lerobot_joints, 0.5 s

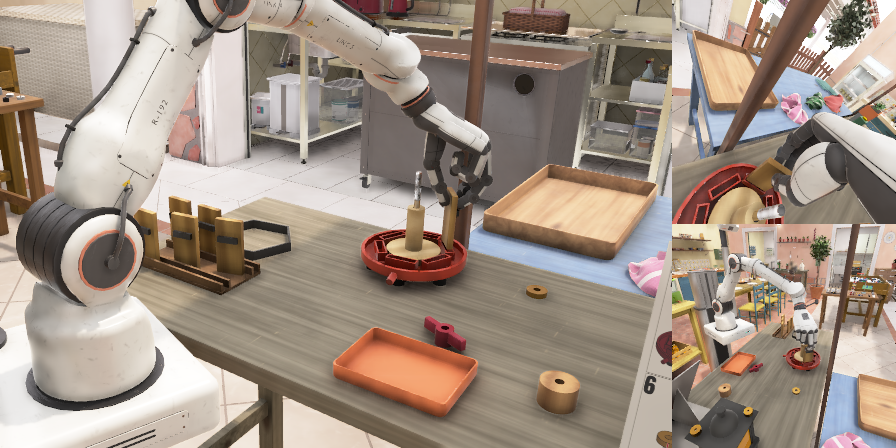R joints -12 29 85 -51 51 54, 774 66 152, 1 -1 -100, 84 -54 1, 7, tips 22 51 176, 33 79 178, 9 80 177, -14 61 79, -31 60 72. Torso joints 461. Base. Camera -152 -791 589, 56 74 -37, 80 -59 2
{"j1.pos": -11.6, "j2.pos": 29.1, "j3.pos": 84.7, "j4.pos": -51.5, "j5.pos": 51.0, "j6.pos": 53.7, "grip.pos": 5, "thumb_x.pos": 21.7, "thumb_y.pos": 51.1, "thumb_z.pos": 175.8, "index_x.pos": 33.4, "index_y.pos": 79.4, "index_z.pos": 177.7, "middle_x.pos": 8.9, "middle_y.pos": 79.6, "middle_z.pos": 177.3, "ring_x.pos": -14.0, "ring_y.pos": 60.8, "ring_z.pos": 79.0, "little_x.pos": -31.2, "little_y.pos": 59.6, "little_z.pos": 71.8, "t1.pos": 461.2, "forward.pos": 0.0, "left.pos": 0.0, "turn_left.pos": 0.0}

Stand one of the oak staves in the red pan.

{"j1.pos": -11.7, "j2.pos": 29.6, "j3.pos": 85.8, "j4.pos": -52.8, "j5.pos": 49.4, "j6.pos": 56.3, "grip.pos": 0, "thumb_x.pos": 23.6, "thumb_y.pos": 63.4, "thumb_z.pos": 171.8, "index_x.pos": 31.9, "index_y.pos": 71.7, "index_z.pos": 175.0, "middle_x.pos": 8.4, "middle_y.pos": 73.5, "middle_z.pos": 174.6, "ring_x.pos": -14.4, "ring_y.pos": 60.5, "ring_z.pos": 79.4, "little_x.pos": -30.7, "little_y.pos": 59.6, "little_z.pos": 71.9, "t1.pos": 461.2, "forward.pos": -0.1, "left.pos": -0.1, "turn_left.pos": 0.0}
